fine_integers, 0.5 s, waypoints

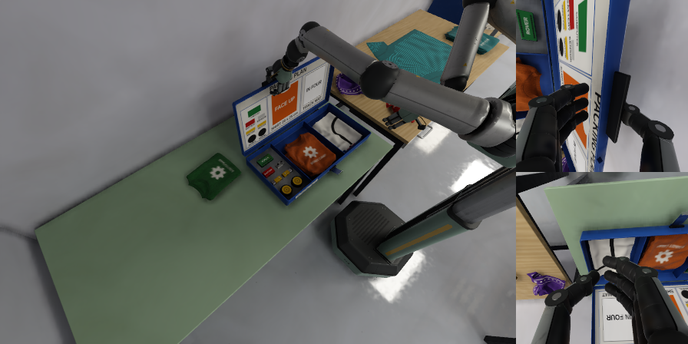R 377 -12 241, 42 0 -91, -2 100 0, 5, tips 0 -12 145, 23 10 146, 0 10 146, -23 10 147. L 814 370 369, 46 1 -89, 89 2 46, 38, tips 0 28 145, 23 -27 146, 0 -27 146, -23 -27 146. Base. Camera 194 1000 1053, 38 -35 -85, -64 -77 3
37669,-1248,24147,-295,27123,7,491,0,-1225,14533,2303,1012,14643,0,1036,14639,-2303,994,14706,81428,36996,36945,19401,19783,4765,3775,0,2802,14451,2303,-2707,14588,0,-2743,14615,-2303,-2708,14579,0,0,0

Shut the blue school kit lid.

37713,-1236,24135,-284,27175,-1,468,0,-1140,14463,2303,1001,14638,0,1028,14649,-2303,1001,14612,79522,37040,37096,19285,19796,4899,2797,0,2208,14349,2303,-2357,14603,0,-2375,14607,-2303,-2324,14590,-7,-41,1
